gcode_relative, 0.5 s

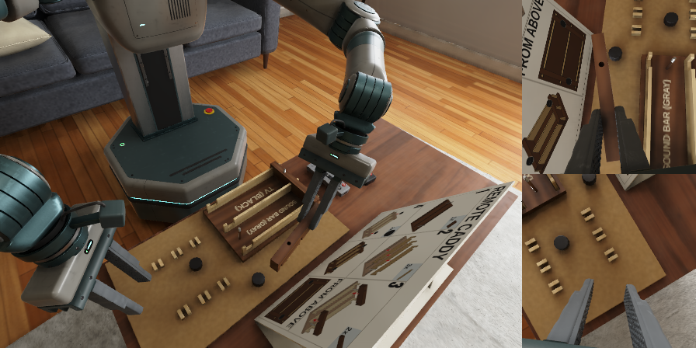R 665 -350 541, 15 20 -97, 79 -62 -1, 41. L 731 -16 534, 11 -43 -90, -97 -24 -1, 17. Camera 915 -307 1014, -52 44 -73, 62 79 3

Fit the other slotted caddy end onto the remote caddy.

T2 G91 G1 X-41.5 Y-29.7 Z0.1 A0.1 B0.2 C19.8 S0.0
